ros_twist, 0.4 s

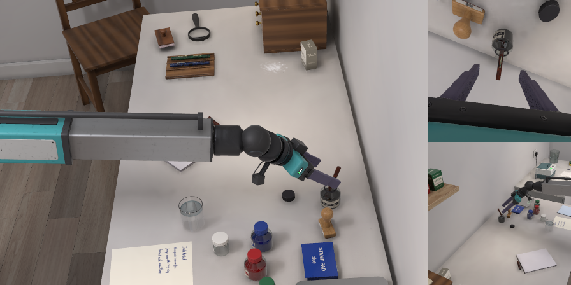R 1043 80 861, 64 30 -70, -42 91 0, 85. Camera 877 -1291 2124, -6 77 -64, 100 0 -9

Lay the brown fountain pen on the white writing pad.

twist: {linear: {x: 0.044, y: 0.022, z: -0.050}, angular: {x: 0.00, y: -0.02, z: 0.00}}
gripper: {position: 0.048}
